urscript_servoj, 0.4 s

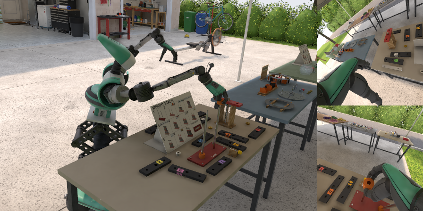R joints 132 53 -102 68 81 -71 68, 686 -394 334, 30 30 -91, 71 -71 -1, 29, tips 15 25 124, 23 69 125, 6 69 125, -10 43 56, -22 42 51. L joints 149 60 -89 105 97 -98 46, 458 232 417, 0 0 -100, -100 0 0, 96, tips 15 12 123, 21 -106 124, 4 -106 125, -13 -107 122, -28 -104 102. Torso joints 185. Base. Camera 144 -1925 907, 11 92 -37, 99 -10 5
servoj([2.3118, 0.9334, -1.7790, 1.1879, 1.4071, -1.2418, 1.1934]) # right
rq_move(179) # right
set_thumb([0.015, 0.025, 0.124]) # right
set_index([0.023, 0.069, 0.125]) # right
set_middle([0.006, 0.069, 0.125]) # right
set_ring([-0.010, 0.043, 0.056]) # right
set_little([-0.022, 0.042, 0.051]) # right
servoj([2.5924, 1.0422, -1.5552, 1.8279, 1.6995, -1.7088, 0.7970]) # left
rq_move(0) # left
set_thumb([0.015, 0.012, 0.123]) # left
set_index([0.021, -0.106, 0.124]) # left
set_middle([0.004, -0.106, 0.125]) # left
set_ring([-0.013, -0.107, 0.122]) # left
set_little([-0.028, -0.104, 0.102]) # left
set_torso([0.185])
set_base([0.000, 0.000, 0.0000])

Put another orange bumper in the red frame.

servoj([2.3276, 0.9471, -1.8230, 1.2148, 1.4179, -1.2161, 1.2105]) # right
rq_move(217) # right
set_thumb([0.015, 0.035, 0.123]) # right
set_index([0.023, 0.064, 0.124]) # right
set_middle([0.006, 0.064, 0.123]) # right
set_little([-0.021, 0.042, 0.051]) # right
servoj([2.5935, 1.0412, -1.5545, 1.8266, 1.7001, -1.7100, 0.7968]) # left
